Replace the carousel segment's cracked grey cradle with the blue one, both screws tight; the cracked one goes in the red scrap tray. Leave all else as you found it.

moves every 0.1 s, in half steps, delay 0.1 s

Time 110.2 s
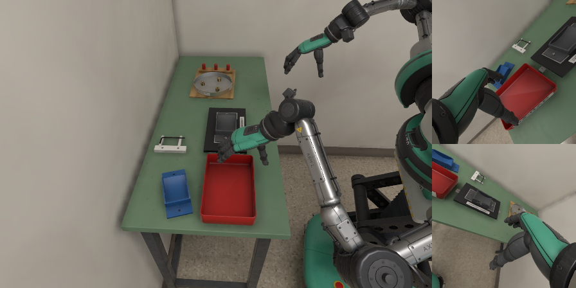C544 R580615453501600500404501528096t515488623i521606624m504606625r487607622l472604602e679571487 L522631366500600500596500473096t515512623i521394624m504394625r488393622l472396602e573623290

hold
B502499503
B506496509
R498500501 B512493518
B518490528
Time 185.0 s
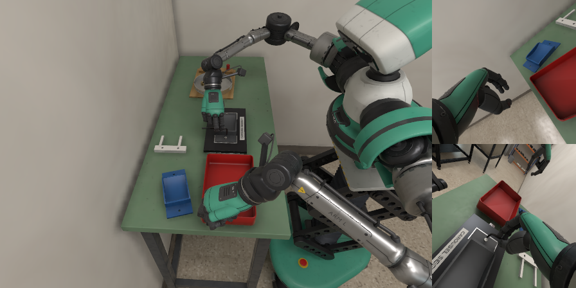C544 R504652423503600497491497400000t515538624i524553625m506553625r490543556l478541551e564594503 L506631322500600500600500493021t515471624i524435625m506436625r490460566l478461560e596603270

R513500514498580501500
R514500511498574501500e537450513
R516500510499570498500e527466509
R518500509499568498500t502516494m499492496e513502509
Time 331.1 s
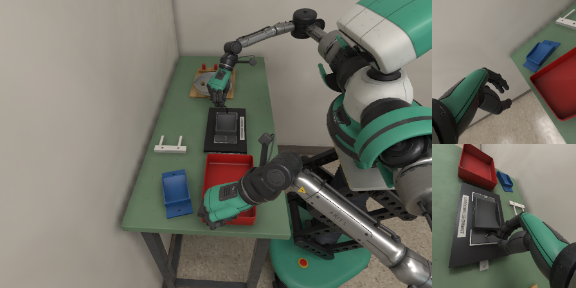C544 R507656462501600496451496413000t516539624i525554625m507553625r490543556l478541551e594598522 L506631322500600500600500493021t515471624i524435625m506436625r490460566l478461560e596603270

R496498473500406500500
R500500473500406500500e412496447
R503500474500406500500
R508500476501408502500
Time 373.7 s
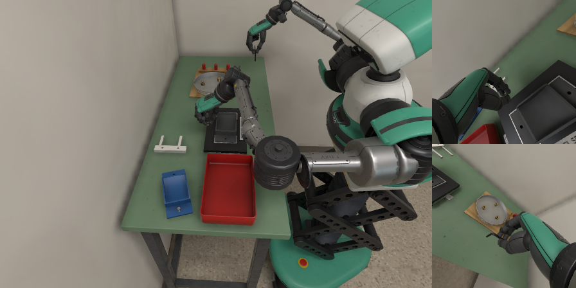C544 R547631531500600500400500507000t515539624i524553625m506553625r490543556l478541551e646619518 L493650427500600500598500481002t515463624i524447626m506444625r490459563l479461557e536607340

L439500405498488501500e509504440
L439500407500490500500e510502442
L439500407500490500500e511502446
L439500407498488501500e514500451
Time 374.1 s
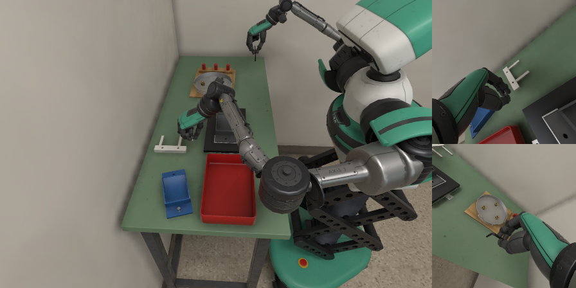C544 R547631531500600500400500507000t515539624i524553625m506553625r490543556l478541551e646619518 L479650407500600500599500489002t515463624i524447626m506444625r490459563l479461557e537608327

L441502411500488500500e515500457
L446510417500490500500
L461534437
L474558459498496501500
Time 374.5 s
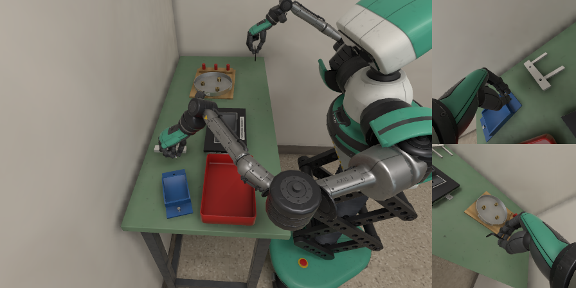C544 R547631531500600500400500507000t515539624i524553625m506553625r490543556l478541551e646619518 L467652389500600500600500496002t515463624i524447626m506444625r490459563l479461557e540609318

L488558479
L497542495501498502500
L503522501
hold
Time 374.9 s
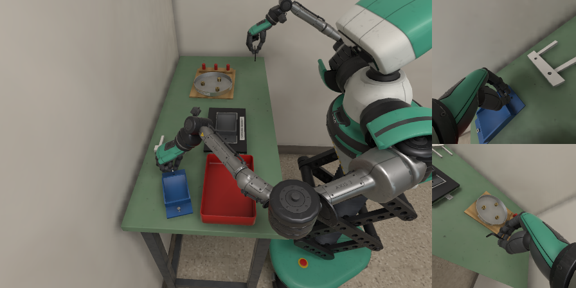C544 R547631531500600500400500507000t515539624i524553625m506553625r490543556l478541551e646619518 L465663385500600500600500498002t515463624i524447626m506444625r490459563l479461557e541614316

L500500500
hold
hold
Rt503517493i497492497
hold
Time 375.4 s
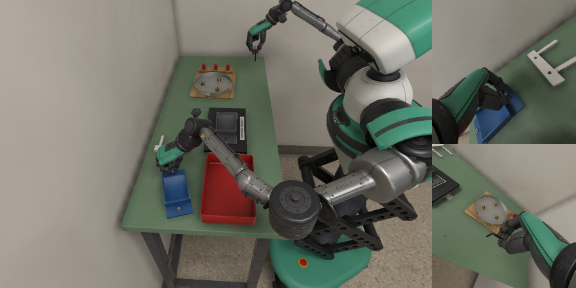C544 R547631531500600500400500507000t515539624i524553625m506553625r490543556l478541551e646619518 L465663385500600500600500498002t515463624i524447626m506444625r490459563l479461557e541614316

hold
hold
L502508499
L502516499
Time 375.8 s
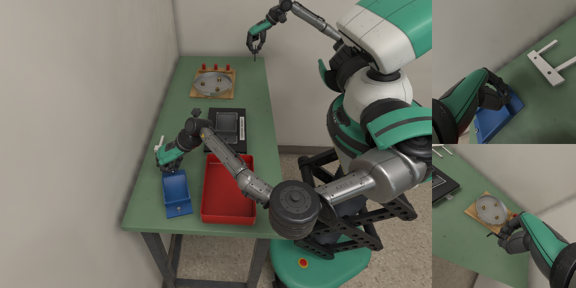C544 R547631531500600500400500507000t516539624i523555625m506553625r490543556l478541551e646619518 L465663385500600500600500498002t515463624i524447626m506444625r490459563l479461557e541615315

L501516497
Rt501516494 L499510498
L499506498
L500504500
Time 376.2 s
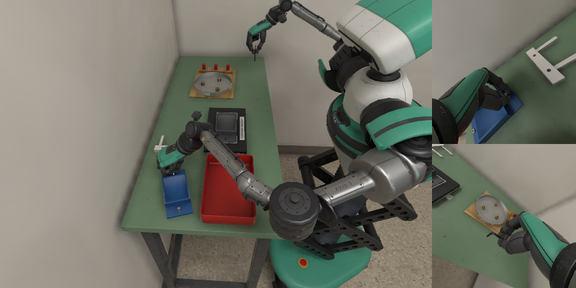C544 R547631531500600500400500507000t516539624i523555625m506553625r490543556l478541551e646619518 L465666385500600500600500498002t515463624i524447626m506444625r490459563l479461557e542616315

L502502499
L502502499
L502502499
L501502502
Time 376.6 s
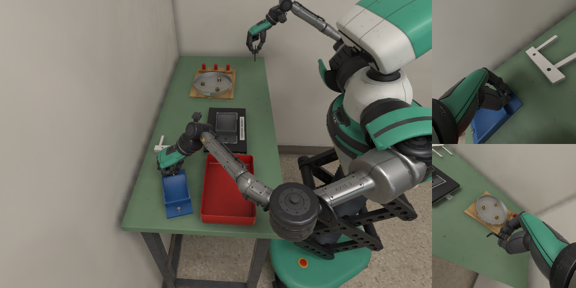C544 R547631531500600500400500507000t516539624i523554625m506553625r490543556l478541551e646619518 L465667384500600500600500498002t515463624i524447626m506444625r490459563l479461557e542616315

L501502502
L500504500e498494501
hold
L499500498
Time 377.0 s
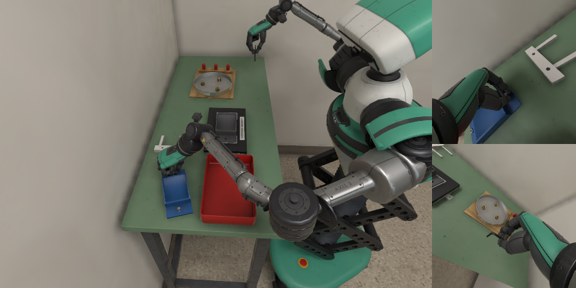C544 R547631531500600500400500507000t516539624i523554625m506553625r490543556l478541551e646619518 L465668385500600500600500498002t515463624i524447626m506444625r490459563l479461557e541616315

hold
hold
hold
Lt500499500m500501500
Lt500499500m500501500
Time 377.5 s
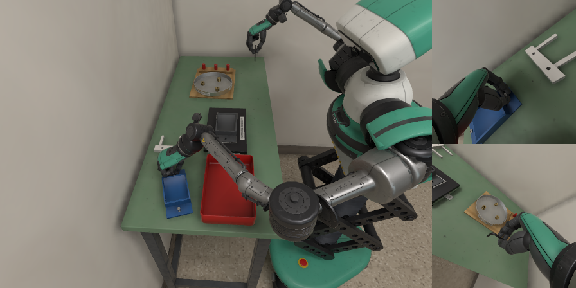C544 R547631531500600500400500507000t516539624i523554625m506553625r490543556l478541551e646619518 L465668385500600500600500498002t515463624i524447626m506444625r490459563l479461557e541616315

Lt500501500i500499500m500499500
Lt500502500i500498500m500498500
Lt500503500i500497500m500497500
Lt500503500i500496500m500497500
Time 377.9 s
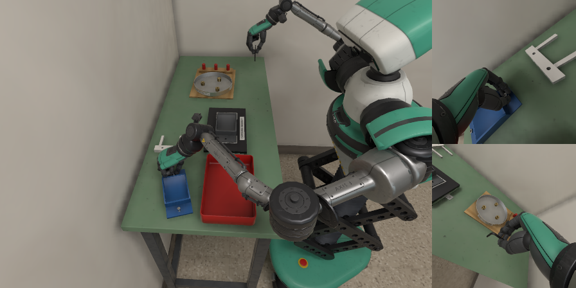C544 R547631531500600500400500507000t516539624i523554625m506553625r490543556l478541551e646619518 L465668384500600500600500498004t515464625i524446626m506443625r490459563l479461557e541616315

Rt500516494 Lt500507500i500490500m500493500r500500501l500500501
Lr500500502l500500502
Lt500504500
Lr500500502
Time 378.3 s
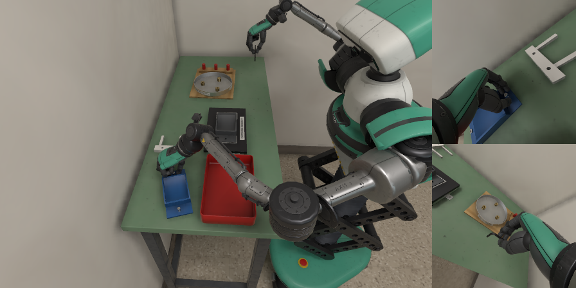C544 R547631531500600500400500507000t515539624i523554625m506553625r490543556l478541551e646619518 L465668384500600500600500498017t515470625i524438625m506437625r490459564l479461558e541616315

hold
hold
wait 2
L500474500
L500444500
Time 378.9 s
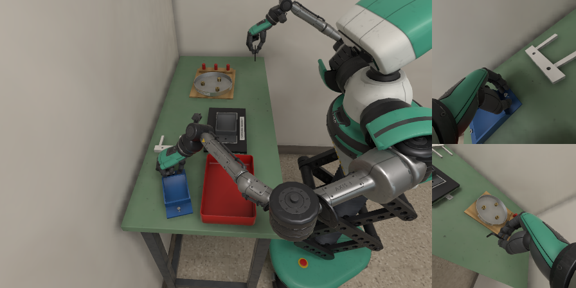C544 R547631531500600500400500507000t515539624i523554625m506553625r490543556l478541551e646619518 L465668384500600500600500498021t515471625i524435626m506435625r490459566l478461559e541616315

L500416500
L500404500
L500418500
L500448500e497472504
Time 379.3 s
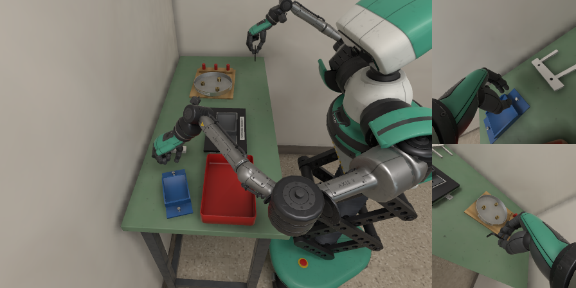C544 R547631531500600500400500507000t515539624i523554625m506553625r490543556l478541551e646619518 L465649385499600500600501498021t515471625i524435626m506435626r490459566l478461559e541610315

L500476500
hold
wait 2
Lt500501500i500498501
Lt499510501i500488502m500493501r500500503l501500502
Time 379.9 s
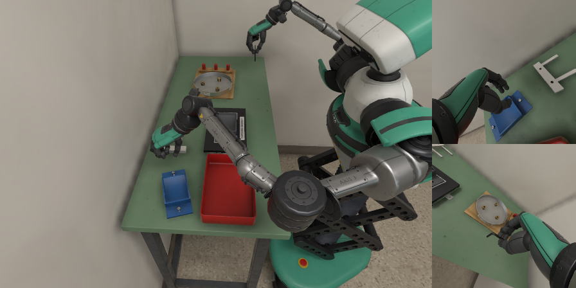C544 R547631531500600500400500507000t515539624i523554625m506553625r490543556l478541551e646619518 L465645385500600500600500498021t515471625i524435626m506435626r490459566l478461559e541606315

Lt499524502i499477502m499481502r499500525l501502515
Lt500531500i498466499m498467501r497474551l499491538
Lt501532497i497470496m498466499r495445552l495459547
Lr498436531l492434527
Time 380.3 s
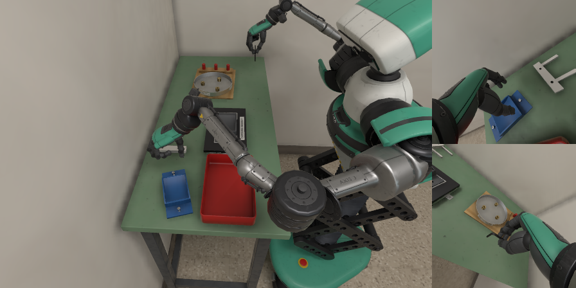C544 R547631531500600500400500507000t515539624i523554625m506553625r490543556l478541551e646619518 L465645385500600500600500498073t515496626i523406627m505411628r489452605l479461586e541606315

Lm499489498r500456507l493444506
Lt500504499i500496499r501481498l499475496
Lr501493498l500494497
L505498506r500497499l500497498
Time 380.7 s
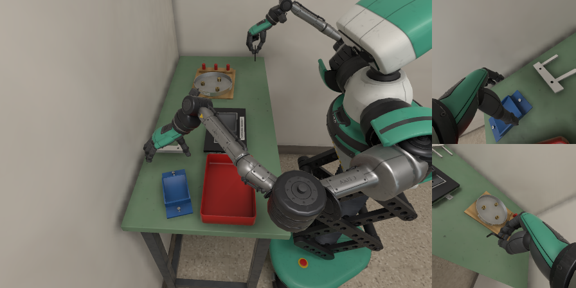C544 R547631531500600500400500507000t515539624i523554625m506553625r490543556l478541551e646619518 L465645385500600500600500498096t515512623i521397625m504394625r487395622l472399604e541606315

L520498524
L537498544
L554500565
L563500576500502500500
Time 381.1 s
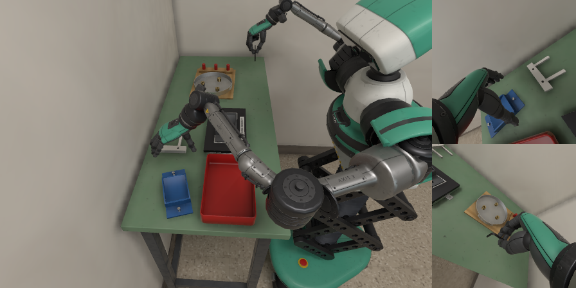C544 R547631531500600500400500507000t515539624i523554625m506553625r490543556l478541551e646619518 L470645391500600500600500498096t515512623i521394624m504394625r487393621l472399604e540606317

L568500580e489494537
L567498579499502498500
L567498579
L568500580
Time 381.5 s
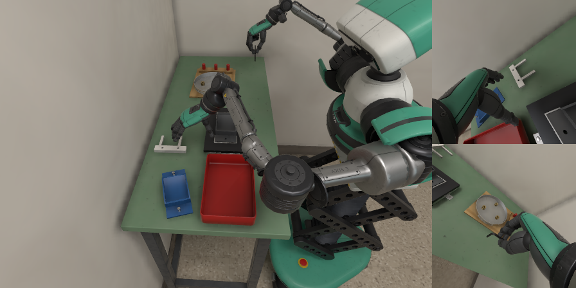C544 R547631531500600500400500507000t515539624i523554625m506553625r490543556l478541551e646619518 L485645408500600500600500497096t515512623i521394624m504394625r487393621l472399604e538606325

L568500580502502499500
L568500580e493494559
L567500579500502500500
L566502577
